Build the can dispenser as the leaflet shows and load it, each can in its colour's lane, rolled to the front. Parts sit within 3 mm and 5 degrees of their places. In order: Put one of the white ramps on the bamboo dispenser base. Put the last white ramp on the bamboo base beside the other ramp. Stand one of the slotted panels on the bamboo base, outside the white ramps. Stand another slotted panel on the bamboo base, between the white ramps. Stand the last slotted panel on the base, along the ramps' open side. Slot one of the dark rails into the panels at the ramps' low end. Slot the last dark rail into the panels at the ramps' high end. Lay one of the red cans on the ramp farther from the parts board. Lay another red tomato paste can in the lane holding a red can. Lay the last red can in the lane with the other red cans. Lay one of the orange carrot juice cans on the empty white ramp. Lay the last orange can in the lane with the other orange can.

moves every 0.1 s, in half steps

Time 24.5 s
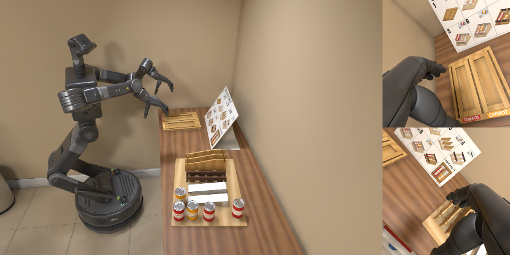C534 R451686558500600500593500538096t515488623i521606624m504606625r487607622l472604602e375630491 L454697653500600500407500462096t515512623i521394624m504394625r487393622l472396602e391696693

R499498502 L499498502
B500497503
B501489510
B503478520
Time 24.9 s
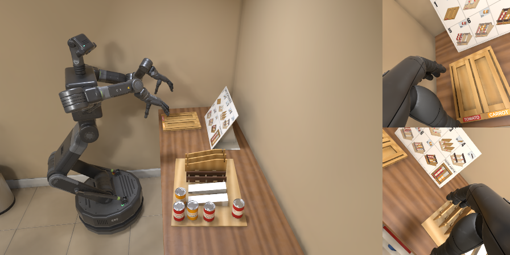C534 R453686558500600500592500540096t515488623i521606624m504606625r487607622l472604602e377630490 L454697653500600500408500460096t515512623i521394624m504394625r487393622l472396602e391696692

B505467529
B507458537
B508450544
B509446548
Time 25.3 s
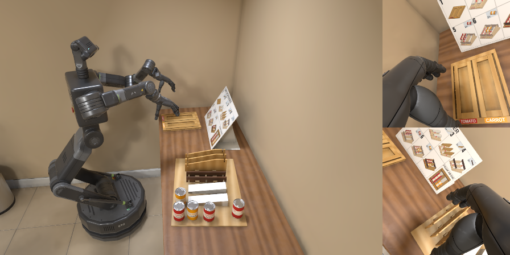C534 R469686555500600500587500550096t515488623i521606624m504606625r487607622l472604602e398630481 L459697650500600500413500450096t515512623i521394624m504394625r487393622l472396602e391696683

B509444550
B509445549
B509447547
B508452543
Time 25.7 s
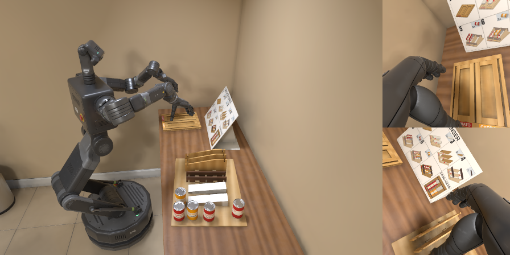C534 R489687555500600501579500561096t515488623i521606624m504606625r487607622l472604602e429630472 L465697647500600500421500439096t515512623i521394624m504394625r487393622l472396602e393696671

B506459537
B505467530
B503477520
B502489510
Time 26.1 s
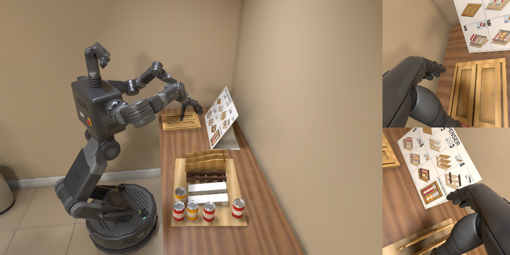C534 R499687556500600500574500567096t515488623i521606624m504606625r487607622l472604602e449629468 L469697647500600500426500433096t515512623i521394624m504394625r487393622l472396602e395696664

hold
hold
hold
hold
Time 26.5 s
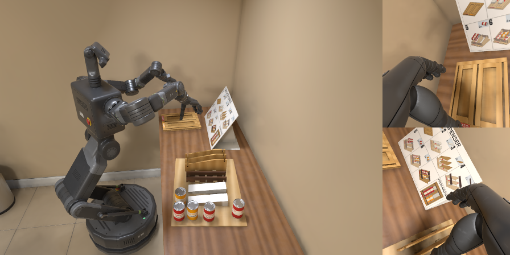C534 R498686558500600500574500568096t515488623i521606624m504606625r487607622l472604602e450629469 L468697648500600500426500432096t515512623i521394624m504394625r487393622l472396602e395696664

hold
hold
hold
hold
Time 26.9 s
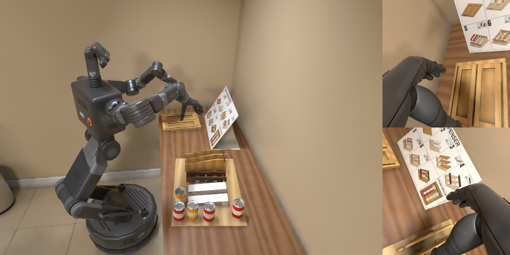C534 R499686557500600501574500567096t515488623i521606624m504606625r487607622l472604602e450630468 L469697647500600500426500433096t515512623i521394624m504394625r487393622l472396602e396696663

hold
hold
R504506486500496500500t500501500i500499500m500499500r500499500l500499500 L495480509504498498500e500480512
R509514466499490497500t500506501i500494501m500493500r500493500l500495503 L491460515508494495500e495454527
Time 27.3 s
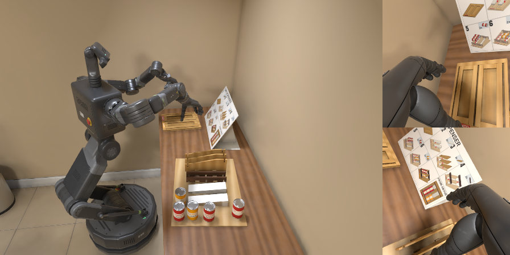C534 R500687555500600500573500569096t515489623i521604625m504606625r487606622l472603603e450630468 L468695648501600502427502432096t515512623i521394624m504394625r487393622l472396602e396695664

R516532442498484496500t500512501i500489501m500488500r500488500l500492504 L484432526510490492500e489422542
R522546425497480493500t500515501i500486501m500488500r500488500 L480416533512486491500e484402546
R525558412497476493500t500512500i500488500m500488500r500488500l501493503 L476402539513484489500e481390542
R528562407497474493500t500509501i500496500m500498500r500494500l501494503 L477398542516484489500e476390537
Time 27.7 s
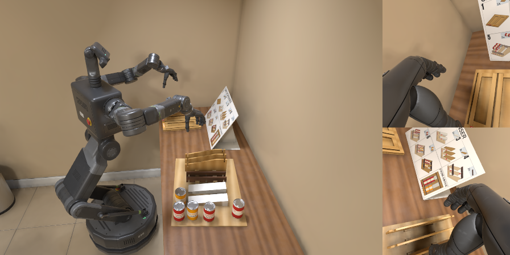C534 R505697540504600499562498578070t515505624i521589626m504590625r488590622l472594607e443636461 L465679655506599511434512426096t515512623i521394624m504394625r487393622l472396602e392678672

R529564405497474493500t500502500m500499500r500499500l500494502 L477392542517484487500e475392527
R529564405497474493500t500505500i500498500m500499500r500499500 L477394542517484487500e472398518
R528566403495472492500t501516499i500491500m500494500 L476394544516484489500e472404511
R529564405495472492500t500499500i500499500m500498500r500498500 L478394545516484489500e469404505
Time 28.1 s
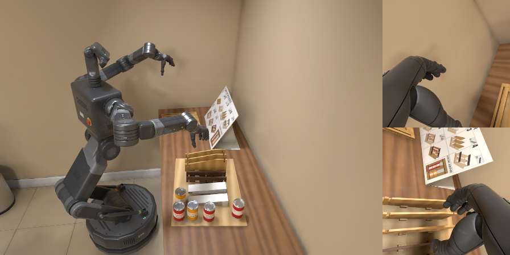C534 R511710521508600499547497588055t516515625i521584626m504588625r488589622l473586610e437645455 L461658663512596523444526422096t515512623i521394624m504394625r487393622l472396602e387657677

R529564405494472494500i500501500m500498500 L479394543516484489500e463396499
R529564405495474492500 L479394543517482487500e452388494
R527564404495474492500i500501500 L476394544517482487500e447388487
R527566404495472492500 L476396544517482487500e447396480
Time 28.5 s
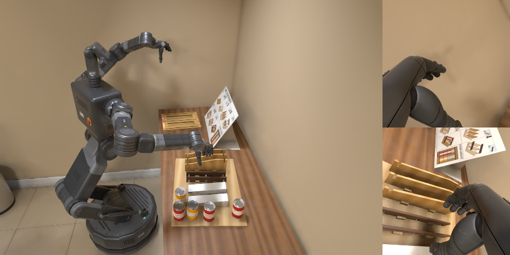C534 R517723503513599499531497595065t515507625i521587626m504587625r488588622l473586610e436654453 L457638672517592536456539419096t515512623i521394624m504394625r487393622l472396602e378637676

R529564405495472492500 L478404540514486488500e453410474
R532562405495472492500 L483414536513488489500e461424472
R532564405495474492500 L487434529511490493500e474450477
R530562408495474492500 L491452523508492495500e490470482
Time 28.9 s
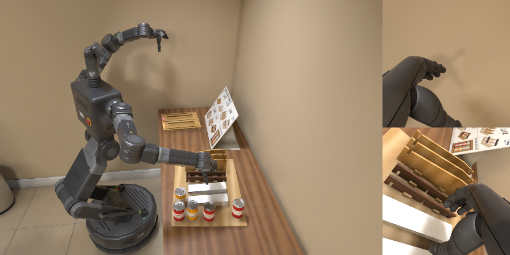C534 R523736484518598500513498599065t515507625i521587626m504587625r488588622l473586610e442663453 L454622678519587545465549420096t515512623i521394624m504394625r487393622l472396602e370622671

R528560414496476495500 L496476514504496498500
R523550427496478495500
R516542451496486495500
R508534475
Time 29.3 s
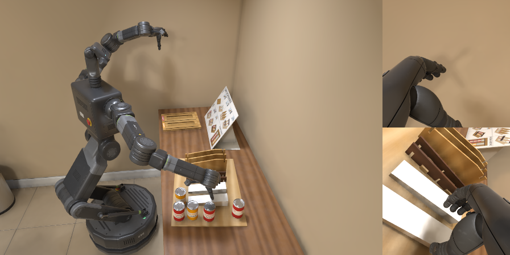C534 R528746471521598501501499600066t515507625i521587626m504587625r488588622l473586610e451669457 L454620679519587546466550420096t515512623i521394624m504394625r487393622l472396602e369620670

R502520492498498499500
hold
R499498502
hold
hold
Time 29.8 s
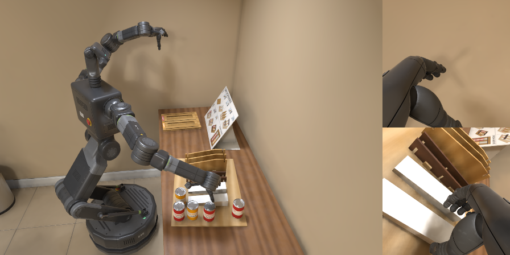C534 R528748470521598500500500600066t515507625i521587626m504587625r488588622l473586610e452670458 L454620679519587546467550420096t515512623i521394624m504394625r487393622l472396602e369620670

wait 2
R498496503 L497500505
hold
R498496503
hold
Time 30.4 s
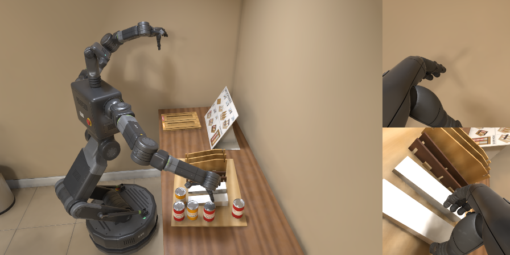C534 R528748471521598500500500600066t515507625i521587626m504587625r488588622l473586610e452670458 L453620680519587546467550420096t515512623i521394624m504394625r487393622l472396602e369621671

hold
R499510502
R500524504500498500500
R500536504
R500538504
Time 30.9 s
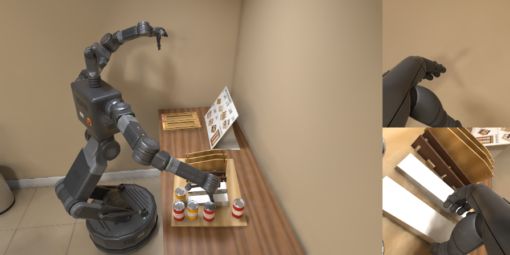C534 R528752471521598501499500600066t515507625i521587626m504587625r488588622l473586610e454671459 L453620680519587546467550420096t515512623i521394624m504394625r487393622l472396602e369621671

R499534502
R499526502
R499514502
hold
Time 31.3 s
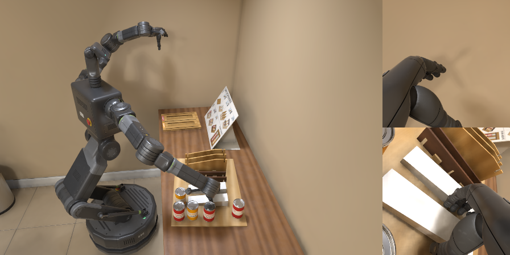C534 R528758471521598501499500600065t515507625i521587626m504587625r488588622l473586610e457672461 L453620680519587546466550420096t515512623i521394624m504394625r487393622l472396602e369621671

hold
Rt500502500i500498500m500497500r500497500l500502499
Rt500507500i500493500m500492500r500492500l500496499
Rt500511500i500489500m500488500r500488500l499493499
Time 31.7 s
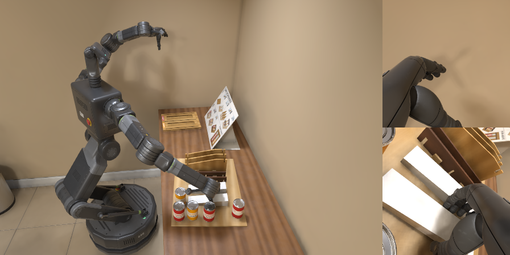C534 R528758471521598501499500600056t515511625i521583626m504582625r488583622l473583610e457672461 L453620680519587546467550420096t515512623i521394624m504394625r487393622l472396602e369621671

Rt500510500i500490500m500495500r500494500
Rt500503500i500495500m500495500r500495500l499499499
Rt500504499i500497499m500498499r500494500l500495500
Rt501518496i500491498m500494498
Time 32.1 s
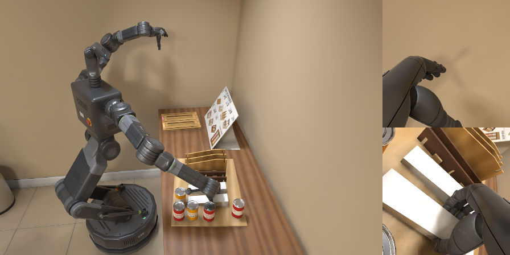C534 R528758471521598500499500600047t515514625i521576625m504576625r488575622l472577609e457672461 L453620680519587546467550420096t515512623i521394624m504394625r487393622l472396602e369621671

Rt502532492i499485497m500492498r500496499
Rt502534491i499484497m500492498r500495499
Ri500482496m500490498l500498500
Rt501528493i500483497r501496499l500497500
Rt500525494i500485497m501491498
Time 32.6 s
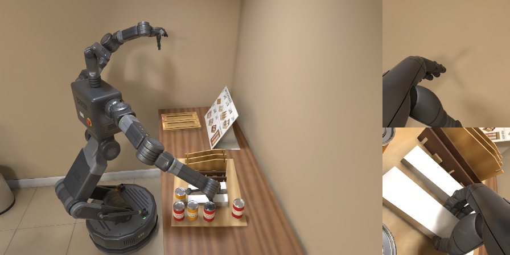C534 R528758471521598500499500600044t516517624i521576625m503576625r487575622l472573609e457672461 L453620680519587546467550420096t515512623i521394624m504394625r487393622l472396602e369621671

Rt499521496i500488498m501493499
Rt499517497i500490499m501494499r500498500
R498486503t498513498i500492499m500495499
R498466503t498512498i500493499m500496499r500498500
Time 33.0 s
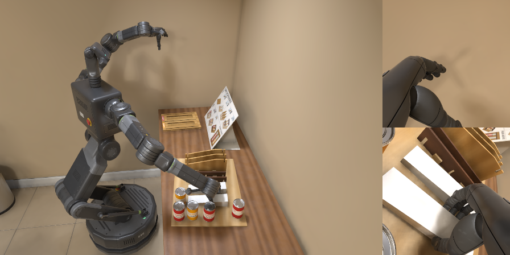C534 R528758471521598500499500600045t516516624i521576626m504576625r488576622l472571609e457672461 L453620680519587546467550420096t515512623i521394624m504394625r487393622l472396602e369621671

R499438502t498511498
R497412501
R497396505t500515498
R495390516t500518497i500492499m500495499
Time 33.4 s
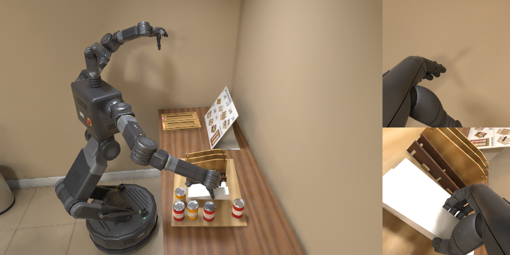C534 R528743471521598500499500600046t515515624i521576625m504576625r488576622l472571609e451669457 L453620680519587546467550420096t515512623i521394624m504394625r487393622l472396602e369621671

R493398535t501519497i500491499r500497499
R486408562
R480432586500498500500
R478460606t500517497r500498500
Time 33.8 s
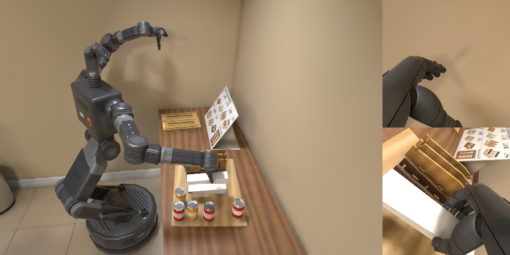C534 R526726481521598500499500600045t515516624i521576626m504576625r487575622l472571609e444664454 L453620680519587546467550420096t515512623i521394624m504394625r487393622l472396602e369621671

R476484617500496500500
R474496620t500516498i499492499
R474500620
R474500620502498501500t500515498
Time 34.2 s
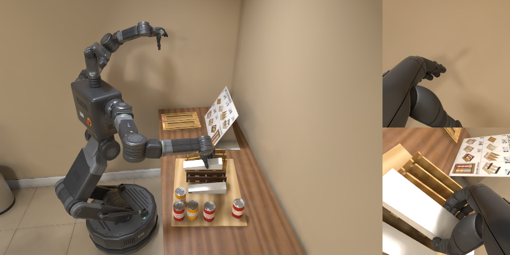C534 R521724504521598500497501600045t515516624i521576626m504576625r487576622l472571609e444663454 L453620680519587546467550420096t515512623i521394624m504394625r487393622l472396602e369621670

R474502620502496501500
R473502622
R473502622501498498500t500514498
R473500622501498498500i500492499
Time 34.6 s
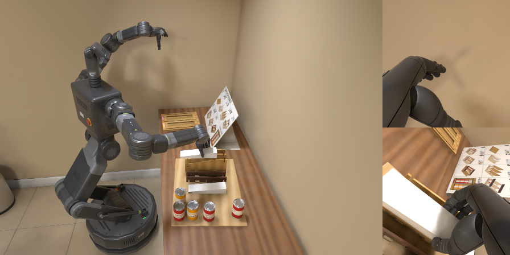C534 R516725527521598501495500600045t515516624i521576626m504576625r487576622l472571609e450662457 L453620680519587546467550420096t515512623i521394624m504394625r487393622l472396602e369620670

R473500622500496500500
R474502620i500493499
R475502618500498500500 L499498502
R475502618501498498500
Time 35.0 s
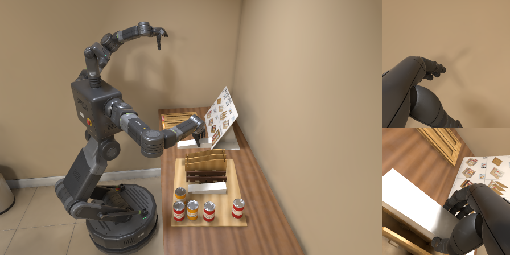C534 R511726551521598501494501600045t515516624i521576626m504576625r487576622l472571609e462665464 L453620680519587546467550420096t515512623i521394624m504394625r487393622l472396602e369620670

R472500619
R472500619502498501500
R472502619502498501500
R471506621500496500500
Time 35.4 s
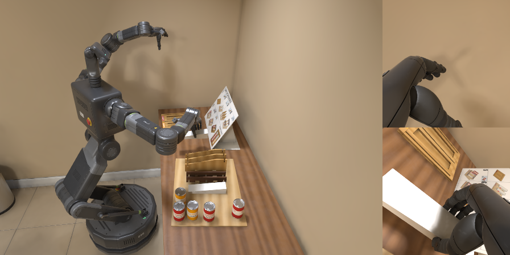C534 R506727574520598501492500600045t515516624i521576626m504576625r487576622l472571609e475671477 L454620680519587546466550420096t515512623i521394624m504394625r487393622l472396602e369620670

R472506619e563530589
R472508619501498498500e557528595
R474512617501498498500e550524598
R472516616
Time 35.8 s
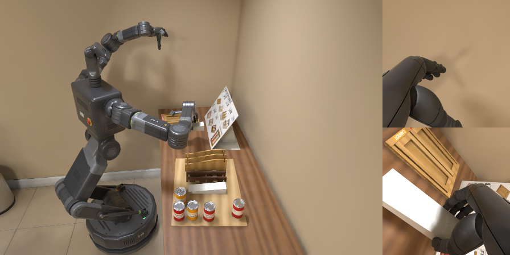C534 R501729597521598502490500600045t515516624i521576626m504576625r487576622l472571609e487677495 L454620680519587546466550420096t515512623i521394624m504394625r487393622l472396602e369620670

R474516617500498500500
R474518617500498500500
R473522614501496498500
R471524613
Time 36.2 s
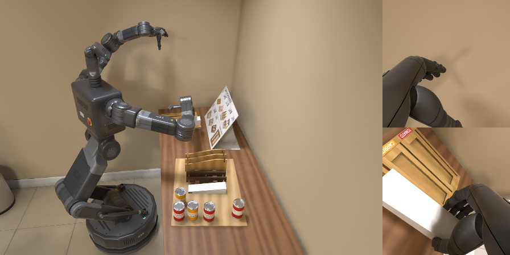C534 R496733620520598502489501599045t515516624i521576626m504576625r487576622l472571609e493683518 L454620680519587546466550420096t515512623i521394624m504394625r487393622l472396602e370620670

R471526613
R473528614502498501500
R474530613e487518614
R474530613501496498500
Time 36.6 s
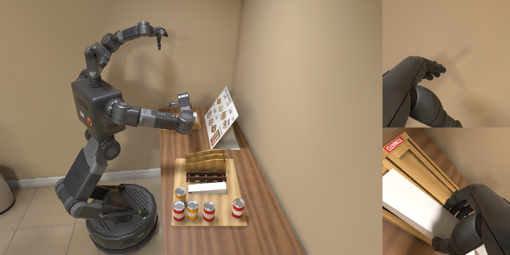C534 R491739642520598502487500599045t515516624i521576626m504576625r487576622l472571609e492688540 L454620680519587546466550420096t515512623i521394624m504394625r487393622l472396602e370620670

R475530615
R474530613
R475528607503498499500t499513498m500496499
R478526599
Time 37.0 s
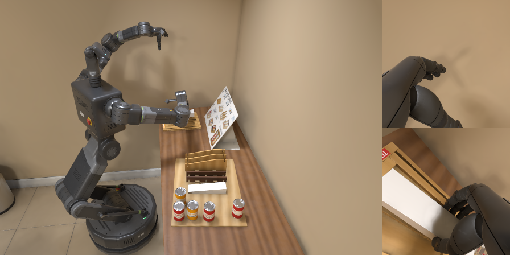C534 R486746665520598502485501599045t515516624i521576626m504576625r487576622l472571609e485691562 L454620680519587546467550420096t515512623i521394624m504394625r487393622l472396602e370620670

R483526574501498498500
R490528543
R498522515
R501512503
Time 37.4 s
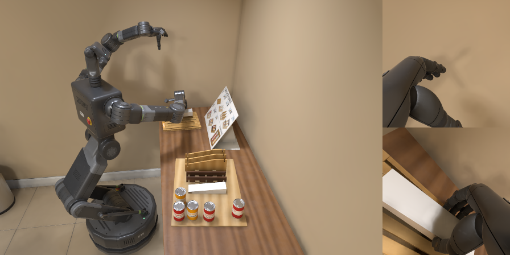C534 R484752675521598502485501599046t515515624i521576626m504576625r487576622l472571609e478694573 L453620681519587546467550420096t515512623i521394624m504394625r487393622l472396602e369620670

hold
hold
hold
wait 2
R500496496
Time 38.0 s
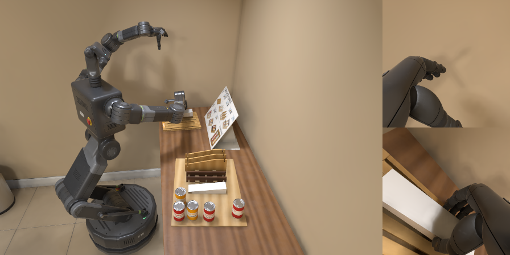C534 R484752675521598503485500599046t515515624i521576626m504576625r487576622l472571609e478694573 L453620680519587546467550420096t515512623i521394624m504394625r487393622l472396602e369620670

hold
hold
hold
R498502499501498503500
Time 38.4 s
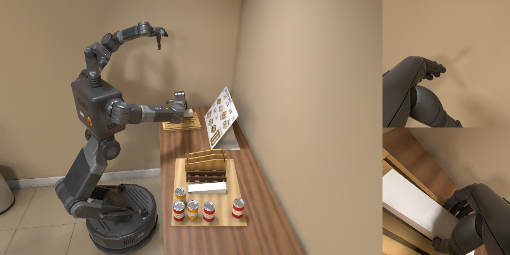C534 R484752675521598503485500599046t515515624i521576626m504576625r487576622l472571609e478694573 L453620680519587546467550420096t515512623i521394624m504394625r487393622l472396602e369620670

R498506499502496504500
R500508500502496504500
R500508500502496504500
R500508500
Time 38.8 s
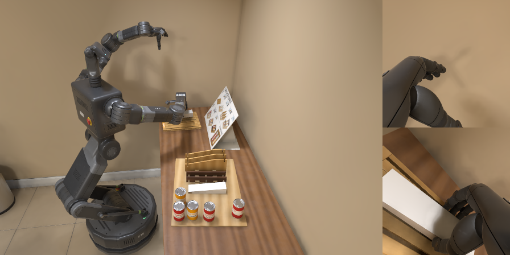C534 R484754675518598505482499598046t515515624i521576626m504576625r487576622l472571609e477696573 L453620680519587546466550420096t515512623i521394624m504394625r487393622l472396602e369620670

R498508499
R498506499
R498504499
R499506497
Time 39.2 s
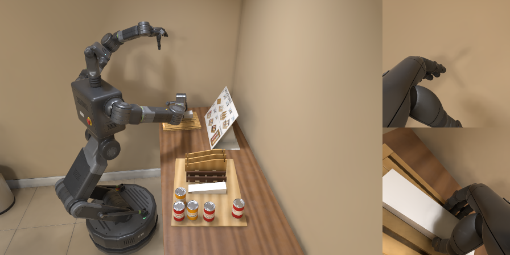C534 R484756676518598505482498598046t515515624i521576626m504576625r487576622l472571609e477697573 L453620680519587546467550420096t515512623i521394624m504394625r487393622l472396602e369620670

R499508497
R498510499
R498508499
Rt500514498i500492499
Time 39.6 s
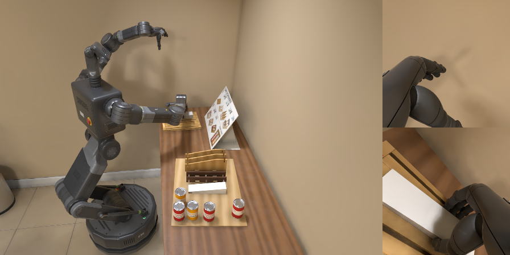C534 R484758676518598505482498598046t515515624i521576626m504576625r487576622l472571609e476698573 L453620680519587546467550420096t515512623i521394624m504394625r487393622l472396602e369620670

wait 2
Rt500508499i500496499m500498499r500499500
Rt500499500i499500500m500499500r500499500
Ri500501500m500501500r500501500l500501500
Rt500499500i500502500m500502500r500502500l500502500
Rt500498500i500502500m500503500r500503500l500503500
Rt500497500i500503500m500503500r500503500l500504500
Rt500495500i500507500m500506500r500508500l501508500
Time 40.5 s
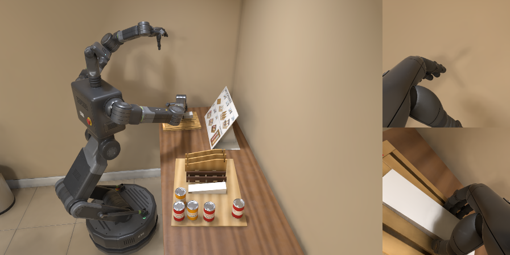C534 R484758676518598505482498598053t515512624i521580626m504580625r487579622l472575609e476698573 L453620680519587546466550420096t515512623i521394624m504394625r487393622l472396602e369620670

Ri500506500r500506500l501510500
Rt500498500
Rl500505500
R499488497l499503500e505488503
